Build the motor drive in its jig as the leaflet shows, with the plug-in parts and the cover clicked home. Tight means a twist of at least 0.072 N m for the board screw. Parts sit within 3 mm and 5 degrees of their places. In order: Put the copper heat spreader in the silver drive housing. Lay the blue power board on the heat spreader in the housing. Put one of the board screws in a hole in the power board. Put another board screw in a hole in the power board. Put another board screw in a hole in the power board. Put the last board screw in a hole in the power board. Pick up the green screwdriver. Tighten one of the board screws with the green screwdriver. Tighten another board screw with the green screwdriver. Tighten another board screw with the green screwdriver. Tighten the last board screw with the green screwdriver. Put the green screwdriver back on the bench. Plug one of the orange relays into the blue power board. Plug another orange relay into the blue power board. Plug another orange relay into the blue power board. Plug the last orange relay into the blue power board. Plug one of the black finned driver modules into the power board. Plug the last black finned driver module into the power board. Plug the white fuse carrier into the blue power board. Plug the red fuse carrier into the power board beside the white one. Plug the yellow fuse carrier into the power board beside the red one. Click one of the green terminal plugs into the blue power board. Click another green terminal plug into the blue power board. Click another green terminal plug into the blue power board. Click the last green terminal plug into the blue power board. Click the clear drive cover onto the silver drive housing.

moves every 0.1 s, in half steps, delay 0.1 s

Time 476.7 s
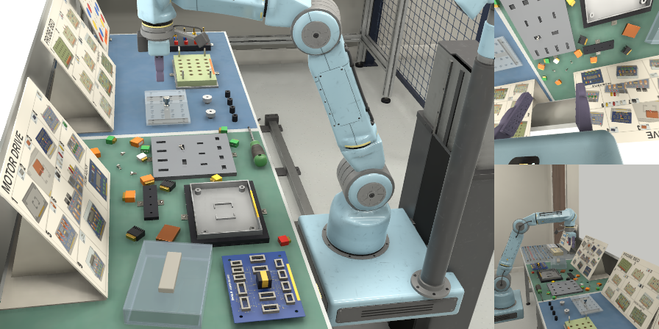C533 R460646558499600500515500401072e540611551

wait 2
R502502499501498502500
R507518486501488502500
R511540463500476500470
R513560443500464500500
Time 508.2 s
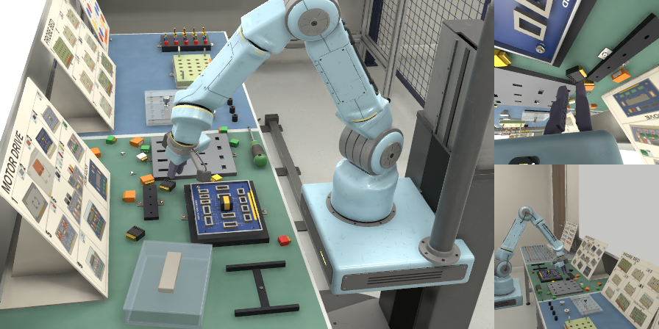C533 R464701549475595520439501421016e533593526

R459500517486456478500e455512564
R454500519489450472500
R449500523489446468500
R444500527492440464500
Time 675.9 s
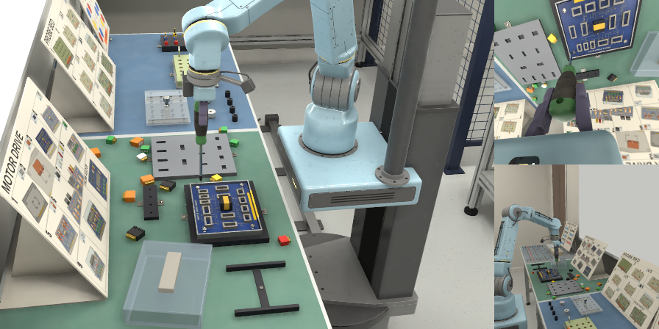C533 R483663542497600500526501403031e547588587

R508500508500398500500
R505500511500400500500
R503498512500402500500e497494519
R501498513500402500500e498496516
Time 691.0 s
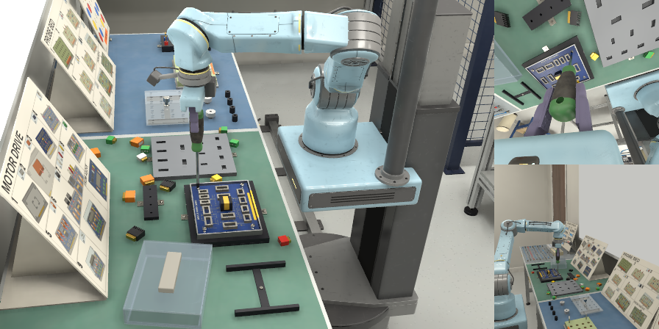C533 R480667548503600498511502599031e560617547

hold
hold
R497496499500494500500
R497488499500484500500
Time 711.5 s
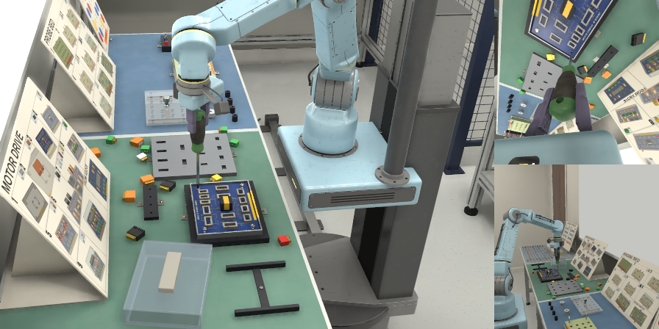C533 R478667540498600502442501418031e548594576

R511476500500448500500
R519486499500414500500
R529494501500398500500
R537498506500396500500
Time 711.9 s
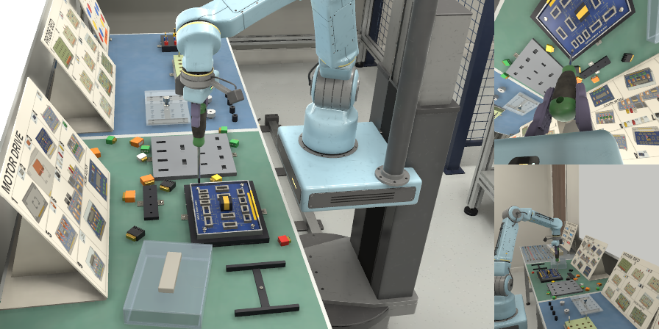C533 R480663540497600502469501405031e548591582

R541498509500396500500
R541498511500396500500e512482540
R538498513500398500500e513484538
R538500514500394500500e510486539
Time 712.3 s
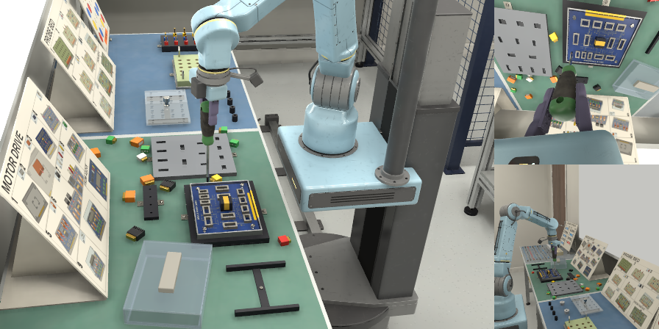C533 R488663542497600499554501416031e550586592

R534500519500394500500
R532500519500394500500
R529498518500394500500
R525498518500398500500
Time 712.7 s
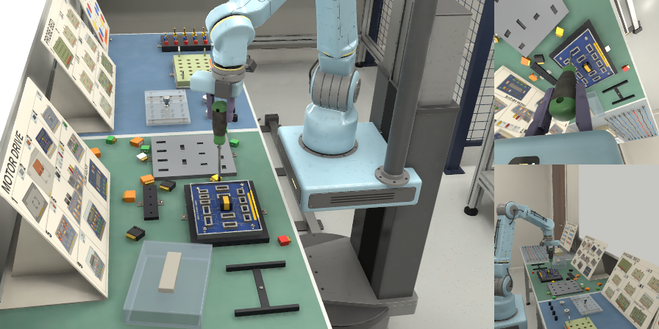C533 R496663546498600497598501481031e552583600

R522500517500398500500
R519500516500398500500
R518500512500400500500
R516500513500402500500
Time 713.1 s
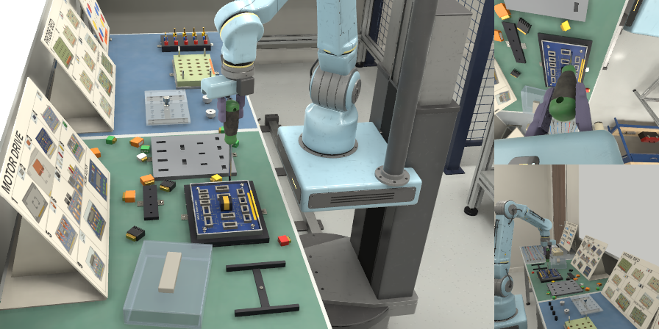C533 R501663549501600497583501556031e553582606

R513500510500402500500
R509502507500400500500
R503504503500416500500
R498504501499434498500
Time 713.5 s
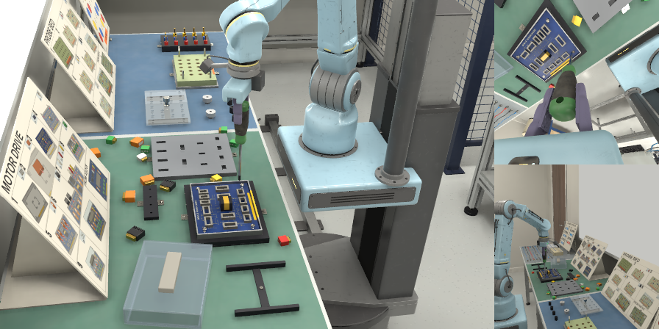C533 R504663551502600498531501595031e553581608

R497504499499460498500
hold
R500500500500498500500
hold
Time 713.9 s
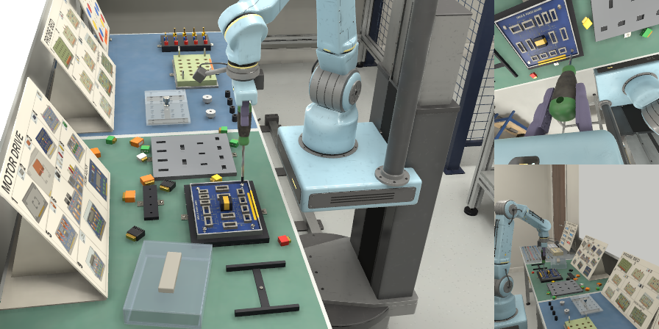C533 R504664551503600499490501599031e552581608

hold
R501502502
R499506503
R498508501501498502500
R500508500
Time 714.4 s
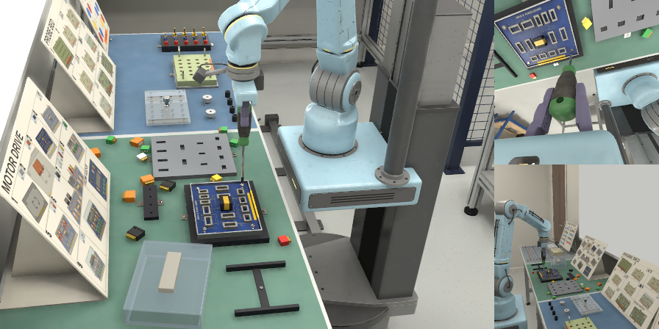C533 R504665551503600499489501599031e552581608

R502510499500500500500
R500508500500508500500
R504506500500540500500e508500494
R509506501500576500500
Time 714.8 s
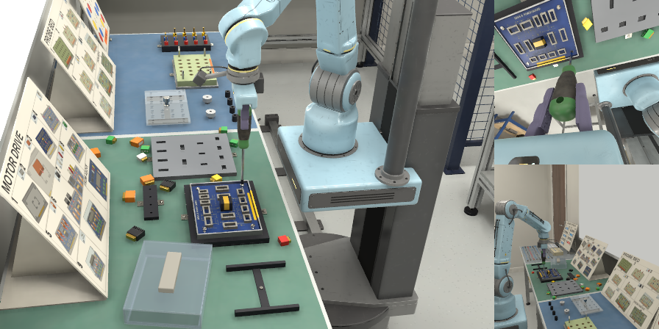C533 R504666551502600499491501600031e552582607

R513506499501592502500
R512506497500594500500
R510506494500592500500
R510506492502592499500
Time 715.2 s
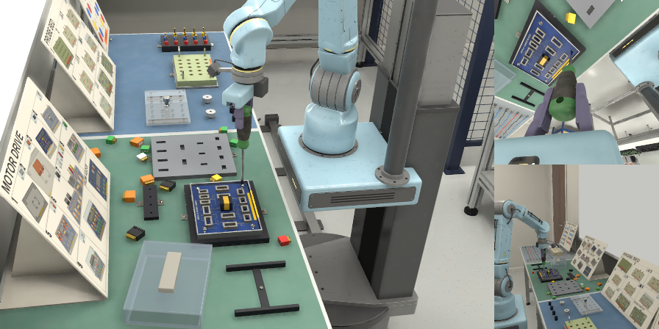C533 R506666551502600497552502586031e554581608

R508506492500592500500
R507506491500594500500
R504506490500594500500
R502506488502594499500
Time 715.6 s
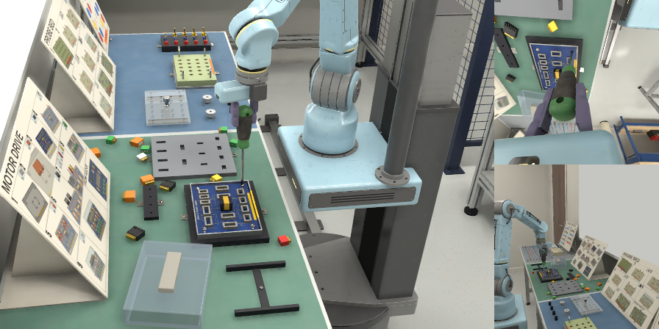C533 R508666549500600496594501533031e555581608

R501506487502596499500
R499506487502598499500
R495506487500600500500
R494506490500600500500e505504476
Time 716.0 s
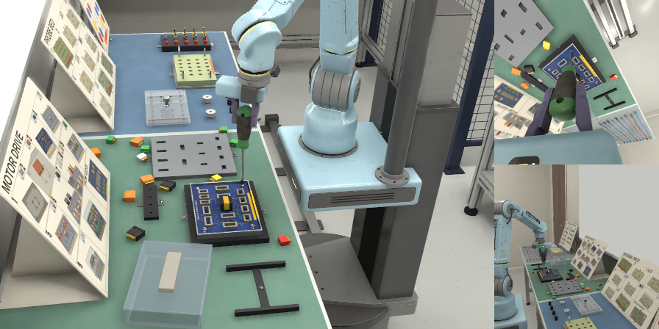C533 R508666547498600497593501463031e556581606

R492506490502600499500
R490506491502600499500
R487506495500602500500
R487506495500606500500
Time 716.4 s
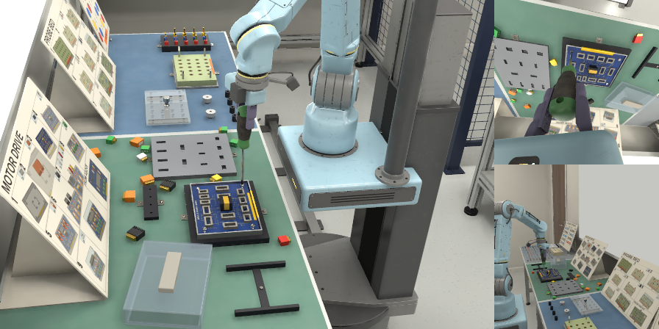C533 R507666545497600499551501414031e557582601

R486506497500610500500
R485506500500610500500
R485506506500612500500
R486506508500610500500e508506482
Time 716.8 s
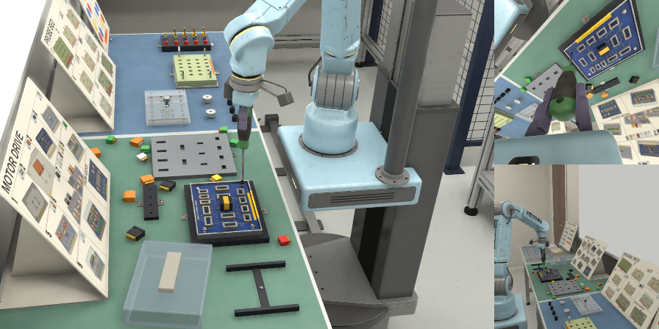C533 R504666544497600501473500404031e557583597

R489506509500612500500e511506480
R491506510500610500500
R495506513500612500500
R497506514500610500500
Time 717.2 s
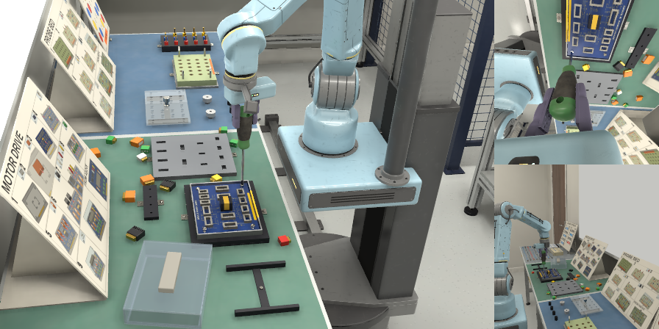C533 R501666546500600502406501465031e558584594

R500506515500612500500
R502506514500612500500
R505506513500612500500e523504488
R509506511501610502500
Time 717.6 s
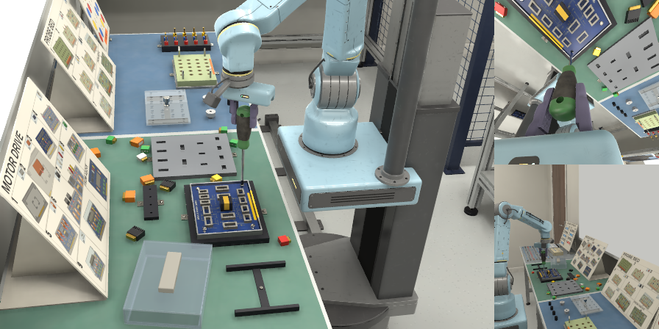C533 R501666549502600501407501536031e561585593

R509506507501594502500
R506506504500568500500
R505506502500552500500
R506506504501550502500e537514463
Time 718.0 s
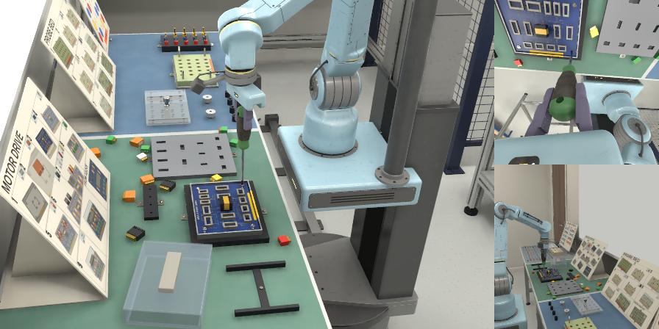C533 R503666551503600500460501592031e566585591

R505506502501544502500e550524443
R504506500503526501500
hold
hold
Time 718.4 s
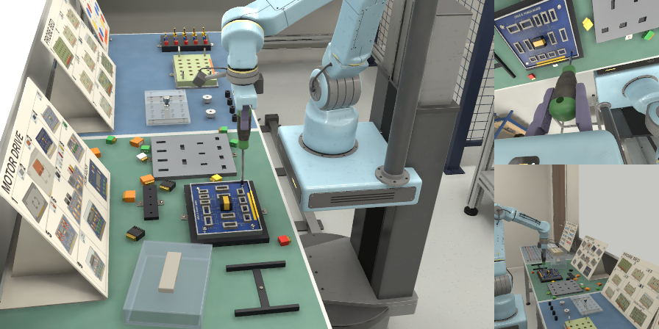C533 R504666551503600499488501599031e572588584

hold
R498496501501494502500e506504493
R497488499501484502500e507504495
R497488497500468500500e503504492
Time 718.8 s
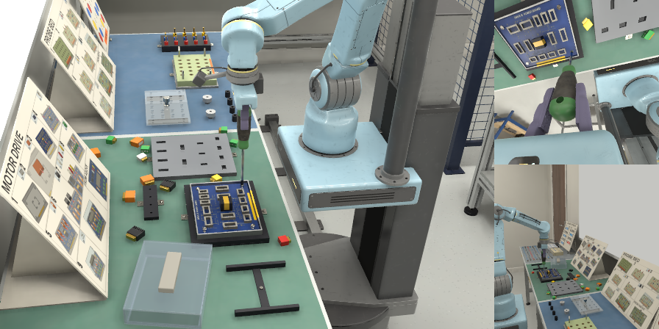C533 R504666551503600499487502599031e573588584

R494494496500452500500e499504492
R491500495502426499500
R491500493500400500500
R489498489500390500500
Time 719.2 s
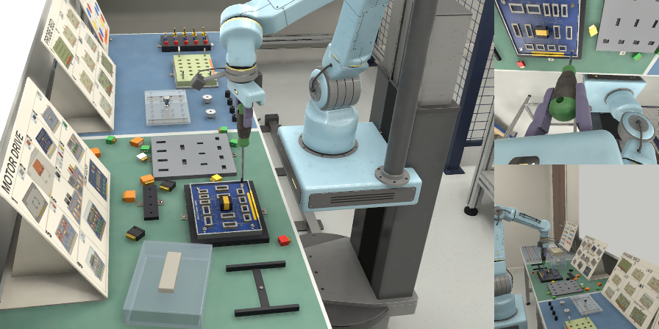C533 R503665551502600501451500587031e572588583

R493498488500390500500
R496500486499390498500
R499498487499392498500
R503500486500390500500
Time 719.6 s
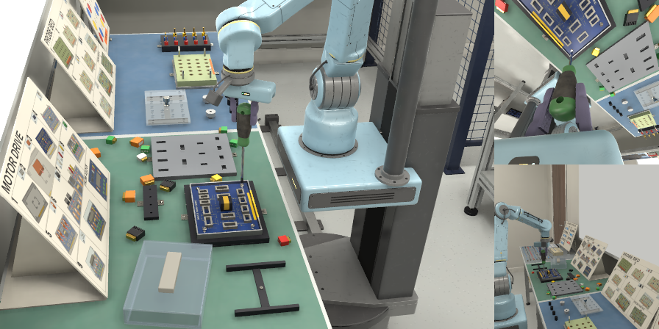C533 R501665548501600502405500532031e564586590

R505500485500390500500
R508500488500388500500e492496512
R511500489500388500500
R514500492500390500500
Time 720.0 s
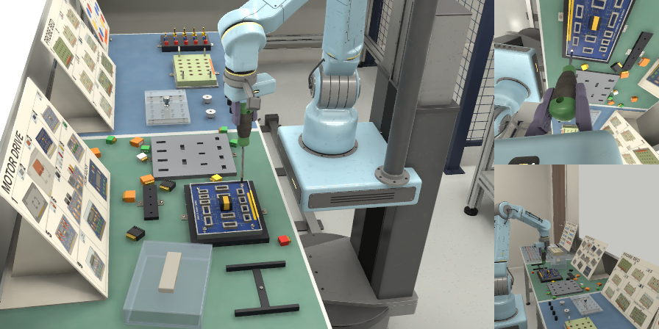C533 R502665545499600502413500451031e561584593

R513500495500390500500
R514498498500392500500
R513500501500394500500
R512500504500394500500
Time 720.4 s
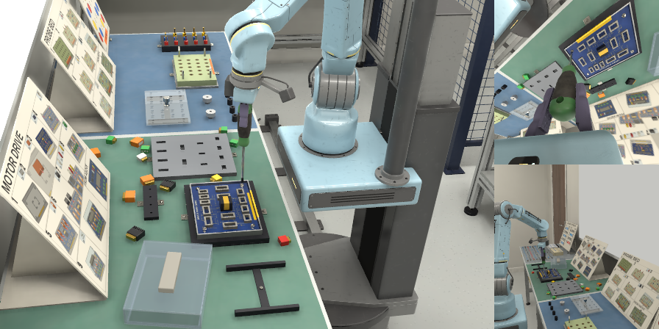C533 R505665544497600501488500401031e559583598

R513500505500392500500
R512498508500394500500
R508498510500400500500
R506500510500402500500
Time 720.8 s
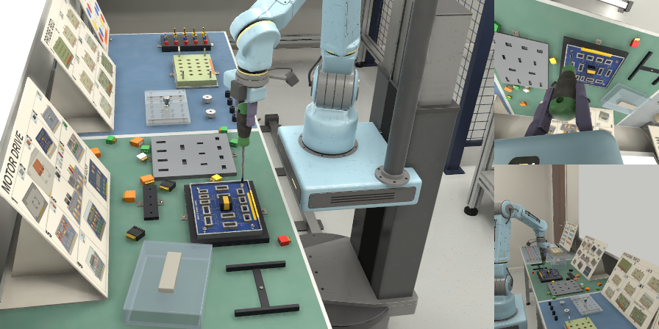C533 R508665545497600498564500423031e558582603

R503500512500402500500
R501500513500404500500
R501500513500406500500
R499500513500406500500e503498507
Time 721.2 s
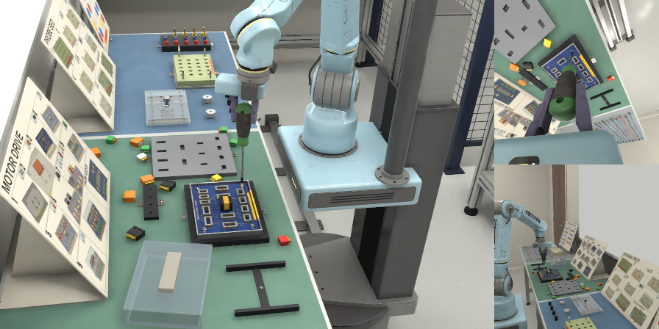C533 R508665547499600497599501486031e557581606

R496498510498408501500e503500503
R495498509498406501500
R491500510501408502500
R489500509500408500500
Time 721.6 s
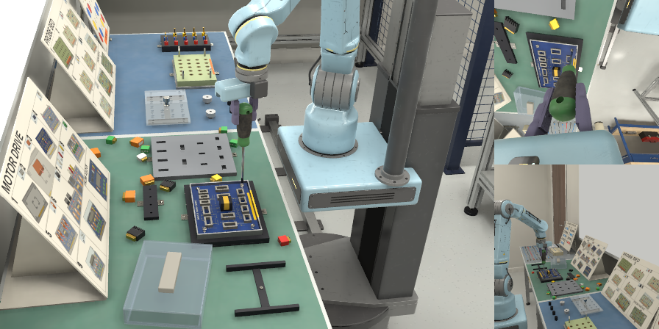C533 R508665549501600497588501547031e557581607

R489500505500408500500
R488500503500408500500
R488500503500408500500
R489500500500420500500
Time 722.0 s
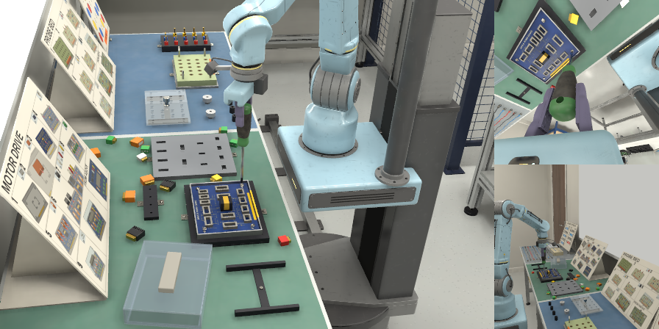C533 R506665551501600498537501593031e555581607

R491498499500434500500
R495500498500460500500
R497500499500484500500
R500500500
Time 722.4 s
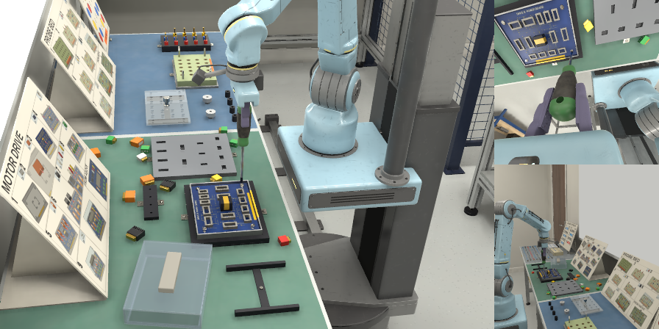C533 R504665551502600500480501598031e553582606

hold
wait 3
R500504500
R500506500
R500508500
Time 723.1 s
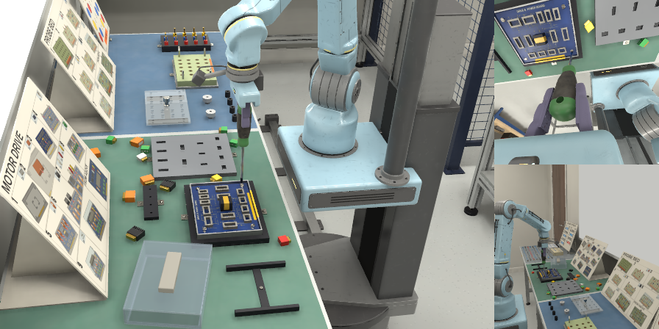C533 R504665551502600500479501598031e553582606

R500508500
R504508500500528500500
R507504501500568500500
R512506502500590500500
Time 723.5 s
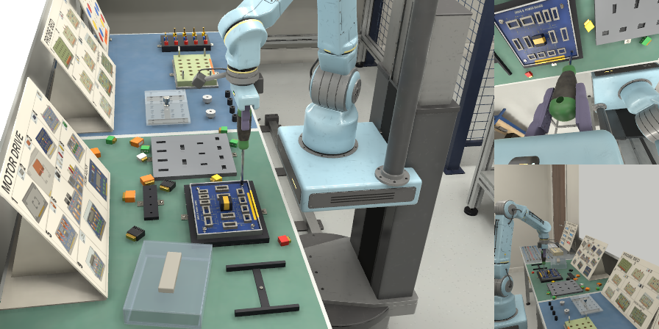C533 R504666551502600499487501599031e553582606

R513506499500594500500
R514506496501594502500
R510506494500592500500
R508506492500592500500
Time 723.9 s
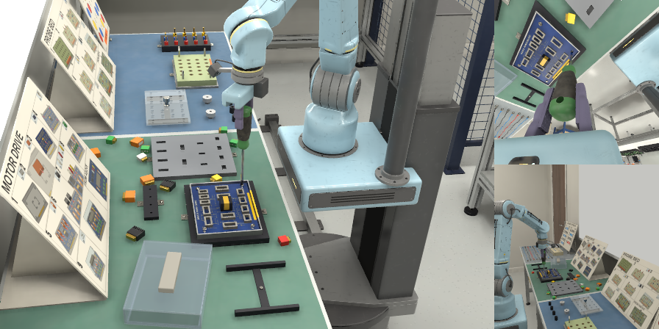C533 R507667551501600497553502585031e555581607

R507506491500594500500
R506506489500592500500
R504506490500592500500
R504506488500594500500e508502484
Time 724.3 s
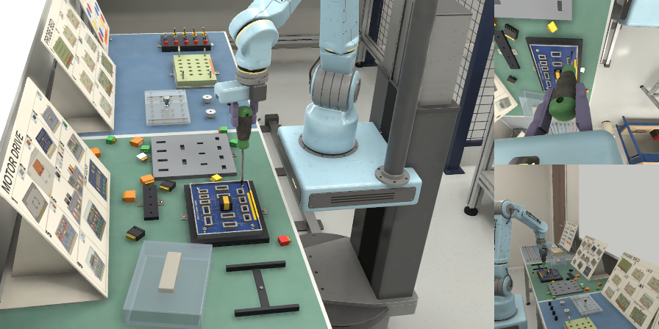C533 R508667549500600497595501531031e556581607

R501506487500598500500
R498506486502598499500
R495506487500600500500
R494506490500602500500
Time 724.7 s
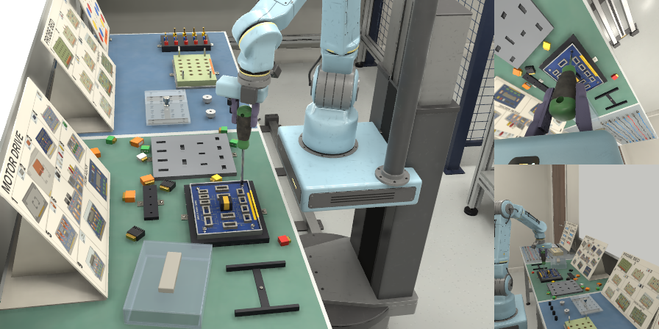C533 R508667546498600497592501461031e557582604

R492506490500602500500
R488506492500602500500
R487506495500604500500
R486506497500606500500e507508471
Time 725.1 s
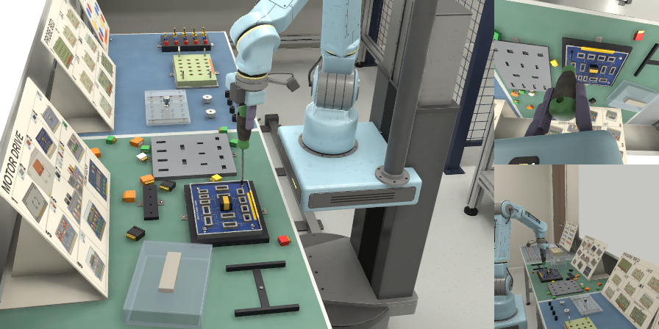C533 R507667544497600499539501408031e558582600

R487506499500610500500
R487506501502610499500
R486506504500610500500
R488506507500610500500
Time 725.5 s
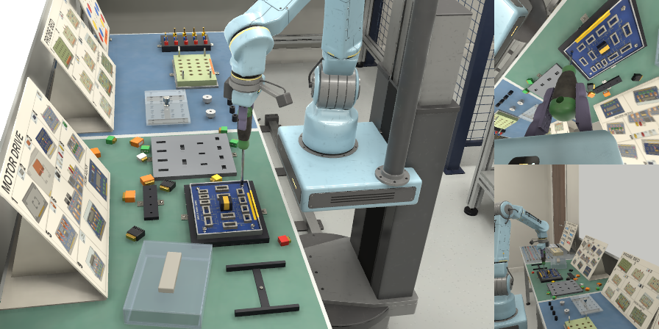C533 R504667544497600501459500409031e559584595

R489506511500612500500
R492506512500612500500e516508476
R495506513500612500500
R499506513500612500500
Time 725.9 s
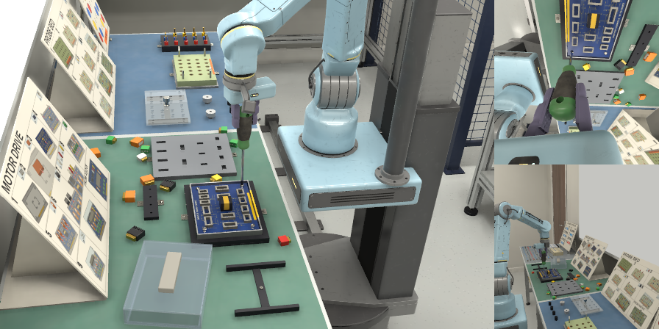C533 R501667546500600502405500468031e561585591

R502506514500610500500
R504506514500610500500e529510475
R507506512500612500500e535514468
R508506508503592501500e530512473
